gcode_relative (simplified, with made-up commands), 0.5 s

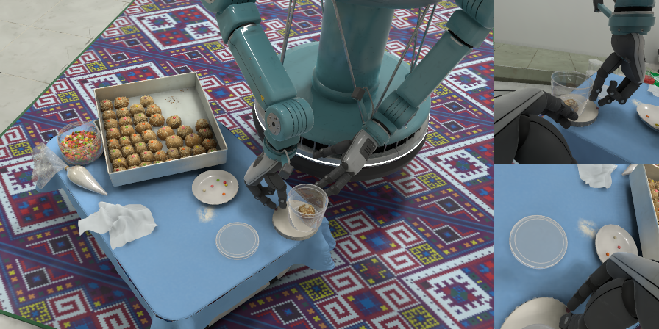R 432 -76 38, 3 45 -89, -6 -89 -45, 1, tips 15 35 124, 16 59 125, 6 44 75. L 318 -11 39, 12 -76 -63, -99 -16 1, 92, tips 15 6 125, 21 -101 125, 4 -100 125. Camera 1102 39 851, -67 -18 -72, -28 96 2

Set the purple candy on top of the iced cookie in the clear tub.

T1 G91 G1 X-2.9 Y-5.9 Z-4.7 A0.0 B0.0 C0.0 S1.3
T2 G91 G1 X0.0 Y0.0 Z0.0 A0.0 B0.0 C0.0 S91.7
